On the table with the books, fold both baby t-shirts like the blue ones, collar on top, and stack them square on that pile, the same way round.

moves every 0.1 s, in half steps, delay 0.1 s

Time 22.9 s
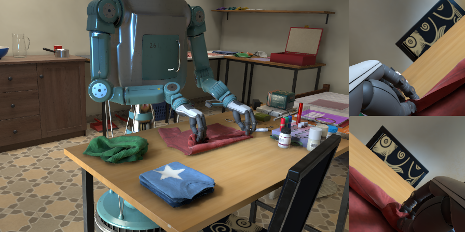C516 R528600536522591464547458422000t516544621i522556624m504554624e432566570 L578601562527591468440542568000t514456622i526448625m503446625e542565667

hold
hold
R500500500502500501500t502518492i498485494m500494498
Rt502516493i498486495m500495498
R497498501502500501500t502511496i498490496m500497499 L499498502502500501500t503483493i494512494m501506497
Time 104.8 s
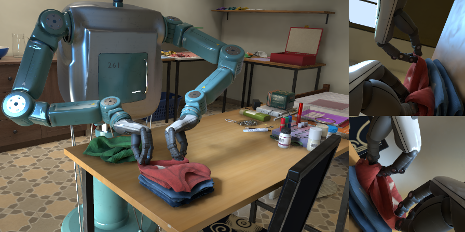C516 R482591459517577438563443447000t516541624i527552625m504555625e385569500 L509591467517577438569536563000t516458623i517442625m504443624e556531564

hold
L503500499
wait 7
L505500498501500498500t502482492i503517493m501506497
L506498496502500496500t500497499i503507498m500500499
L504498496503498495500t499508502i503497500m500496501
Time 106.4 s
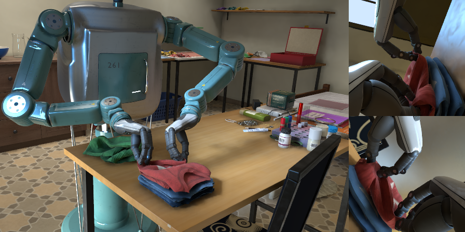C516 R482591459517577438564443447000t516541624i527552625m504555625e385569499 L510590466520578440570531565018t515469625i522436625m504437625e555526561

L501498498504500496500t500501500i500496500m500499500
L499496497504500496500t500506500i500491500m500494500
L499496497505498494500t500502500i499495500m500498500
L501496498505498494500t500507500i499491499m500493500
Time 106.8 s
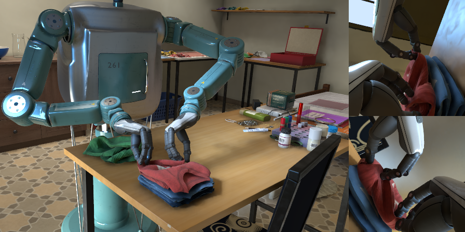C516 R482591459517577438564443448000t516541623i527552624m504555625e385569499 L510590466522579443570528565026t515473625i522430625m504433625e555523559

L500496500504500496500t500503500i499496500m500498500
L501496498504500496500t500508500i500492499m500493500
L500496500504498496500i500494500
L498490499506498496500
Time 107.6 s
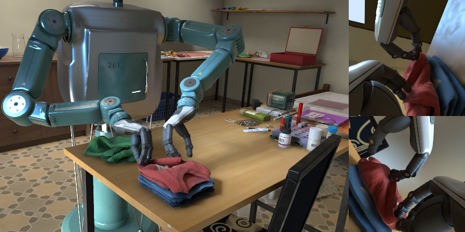C516 R482591459517577438564443448000t515541623i526551624m504555625e385569499 L510585467529583452569517570046t515483624i521421626m504423625e552507553

Ri494484492 L495464515516490504500
Ri498482491 L495464515516490504500
L496468513513492504500
L496474509509494504500
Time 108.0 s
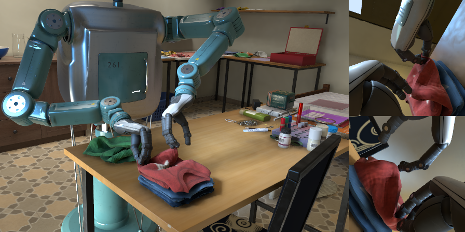C516 R482591459517577438564443448000t514541623i523552625m504555625e385568500 L509578471529588463564511576045t515483624i521423625m504423625e548493551

L497484505507496504500
L498492504
hold
hold
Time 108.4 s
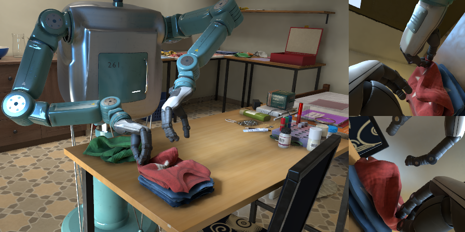C516 R482591459517577438564443448000t513541623i522552625m504555625e385568500 L508575472528590467562509578045t515483624i521423625m504423625e546490551

hold
hold
L501500498502498501500t500501500i500499500m500499500e503510499
L500500496504494502500t500503500i500498500m500497500e503510499
L501500494505492503500i500497500m500497500
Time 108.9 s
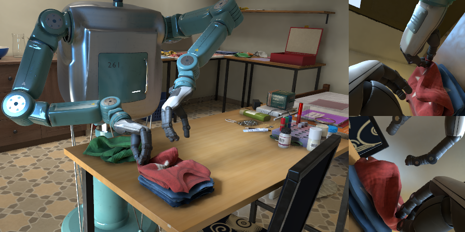C516 R482591459517577438564443448000t513541623i522552625m504555625e385568500 L508575472528590468562509578045t515483624i521423625m504423625e547490551

L500500491507488504500
L501500489506484505500t500505500i500495500m500496500e491504491
L502500487508482506500t500502500i500498500m500498500e495510493
L503502486512480508500t500507500i500493500m500493500e494518490
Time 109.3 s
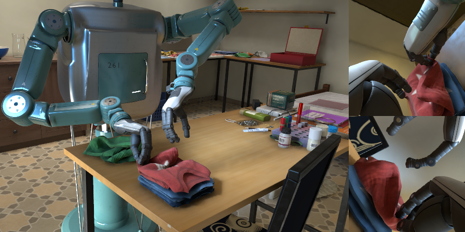C516 R482591459517577438564443448000t513541623i522552625m504555625e385569499 L508575470528593475553506585054t515488624i521418626m504419625e545491549

L501502485511480510500t500502500i500498500m500498500e494518490
L500502487510478512500t500507500i500494500m500493500e497522492
L504502488510478512500t501503500i500498500m500498500e502524496
L504502488509478513500t501508500i500493500m500493500e504530497
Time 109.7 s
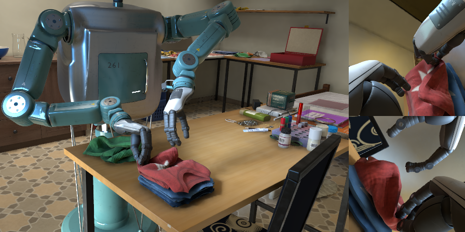C516 R482591459517577438564443448000t513541623i522552625m504555625e385569499 L508576467524596487539503592065t515493625i521413626m504413625e544495547

L504504488509480513500t500503500i500497500m500498500e504532497
L503504490507482513500t500506500i500494500m500494500e503524499
L504504493505486512500
L502510496503488513500
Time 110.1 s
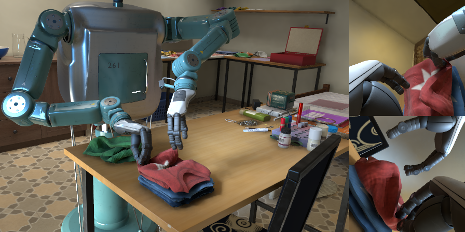C516 R482591459517577438564443448000t513541623i522552625m504555625e385569499 L509577466516599496525500597076t515499625i521407626m504408626e544500547

L502520496502488514500
L502528496504490515500
L503532499504492515500
L503530499501492512500
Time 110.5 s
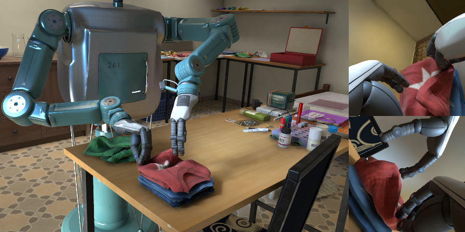C516 R482591459517577438564443448000t513541623i522552625m504555625e385569499 L509580465507600499519500598080t515501625i521406626m504406625e545504547

L503524499500494509500
L500514504
L499506511
L500502518
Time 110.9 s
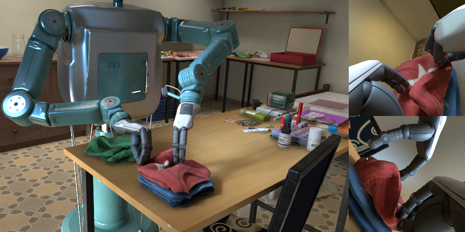C516 R482591459517577438564443448000t513541623i522552625m504555625e385569499 L509585466500600500515500599080t515501625i521406626m504406625e546508548

L502502523
L499502529
L500502531e517490515
L500502531
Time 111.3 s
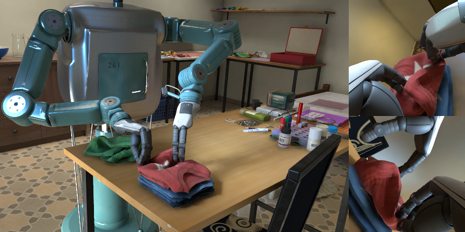C516 R482591459517577438564443448000t513541623i522552625m504555625e385569499 L509586471500600500515500599080t515501625i521406626m504406625e550507551

L501502530
L500504527
L499506524
L499510524
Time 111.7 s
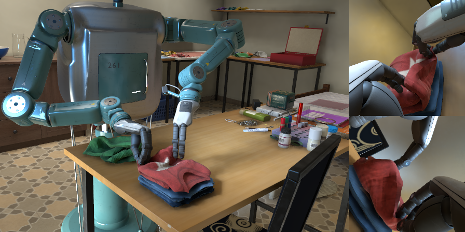C516 R482591459517577438564443448000t513541623i522552625m504555625e385569499 L509586477500600500515500599080t515501625i521406626m504406625e553507554

L499512524
L499514524
L497514523
L500510522
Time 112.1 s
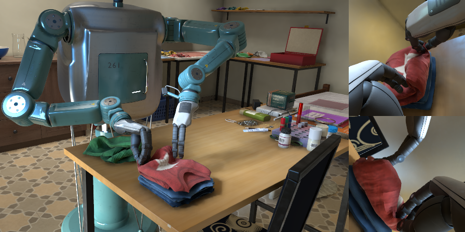C516 R482591459517577438564443448000t513541623i522552625m504555625e385569499 L509589482500600500515500599080t515501625i521406626m504406625e555510557

L501506521
L500504522
L498502521
L498500521
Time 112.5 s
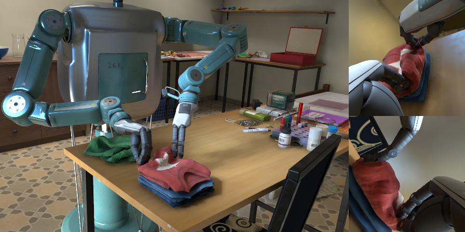C516 R482591459517577438564443448000t513541623i522552625m504555625e385569499 L509590487500600500515500599080t515501625i521406626m504406625e557511560

L499498520
L502498519
L502496519e508492511
L504492520e511488514
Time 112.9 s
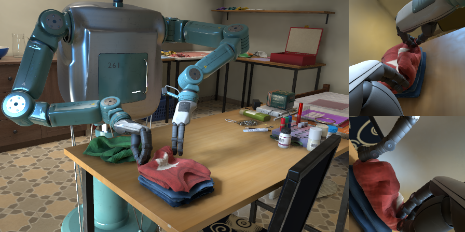C516 R482591459517577438564443448000t513541623i522552625m504555625e385569499 L509590491500600500515500599080t515501625i521406626m504406625e559510562

L504484522e512484517
L508476524
L511468523
L509466522
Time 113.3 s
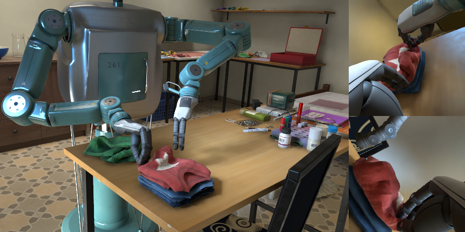C516 R482591459517577438564443448000t513541623i522552625m504555625e385568500 L510587495500600499515500599080t515501625i521406626m504406625e561508565

L508466520
L505474516
L504480511
hold
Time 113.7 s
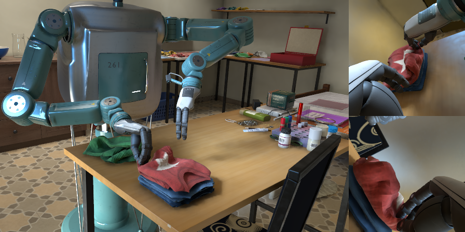C516 R482591459517577438564443448000t513541623i522552625m504555625e385568500 L511580499500600500515500599080t515501625i521406626m504406625e564503571

hold
L500500500
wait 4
R498500499503498499500t505520491i498488494m501492496
R497500501504498500500t503506498i498497498m501498499
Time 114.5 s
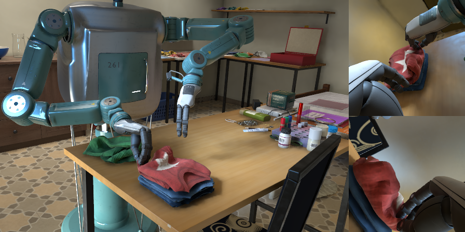C516 R482591459517577438564443448000t513541623i522552625m504555625e384568499 L512579500500600500515500599080t515501625i521406626m504406625e564503571

R497500501504498500500t502493501i499508500m500505500
R497500501504498500500t502495501i499505501m500502500
R497500501506498501500t502489501i499510501m500508500
R497500501505498503500t501495501i500504501m500503501
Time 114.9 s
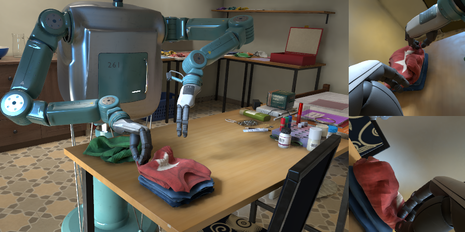C516 R482591459518579441565445447007t515536624i521558625m504558625e383567499 L512579500500600500515500599080t515501625i521406626m504406625e564503571

R495498502505498503500t500492500i500507500m500507500
R495498502506496501500t500498500i500501500m500502500
R495498502509496500500t500494500i500506500m500507500
R495500502508496502500t500499500i500501500m500502500
